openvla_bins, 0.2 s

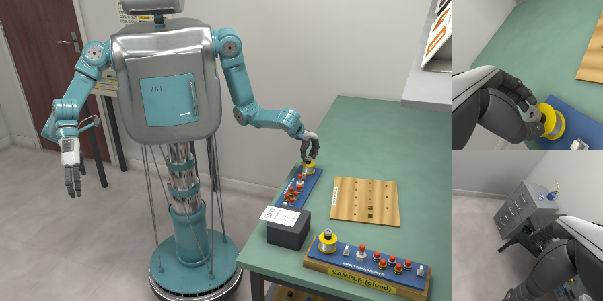R -442 96 1306, 7 87 49, 11 48 -87, 96, tips 15 -12 123, 21 106 124, 4 106 125. L 320 25 1676, 7 87 49, -72 38 -57, 27, tips 15 -26 124, 24 -68 126, 7 -68 125. Base. Camera 1778, -7 -87 -49

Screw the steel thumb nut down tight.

128 128 128 128 128 128 255 128 128 128 128 128 128 128 128 128 128 128 128 128 128 128 63 128 126 128 128 131 128 128 130 128 128 128 128
